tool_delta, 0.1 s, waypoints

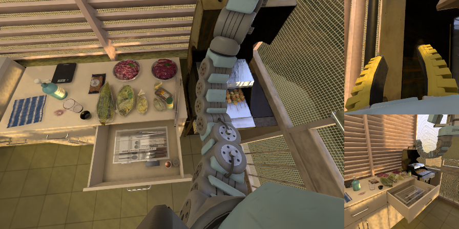R 341 284 622, 48 50 72, 33 66 -68, 51. Base. Camera 1620, 0 93 36, 100 0 0

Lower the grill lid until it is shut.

R524463505509500531499 B501500500
